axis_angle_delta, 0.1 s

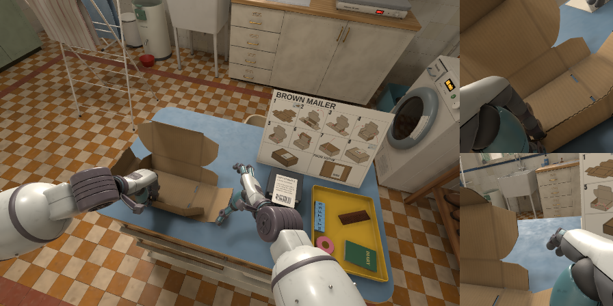R 765 -218 84, -1 67 -74, 100 -1 -1, 119, tips 22 -45 130, 30 160 131, 6 160 132. L 678 21 57, -9 1 -100, -100 -1 9, 0, tips 22 -49 153, 30 -67 154, 6 -67 154. Base. Camera 443 -298 730, 60 14 -79, 28 -96 5

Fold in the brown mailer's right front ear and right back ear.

right position: 0.1 0.3 -0.4; rotation: 0.33 -0.05 0.94 1.1; thumb: 0.0 0.0 0.0; index: 0.0 0.0 0.0; middle: -0.1 0.0 0.0
left position: 0.0 0.0 -0.1; rotation: -0.08 -0.93 -0.37 0.8; thumb: 0.3 -2.4 -1.0; index: -0.1 1.5 -0.7; middle: 0.0 0.8 -0.4
base: 0.0 0.0 0.0
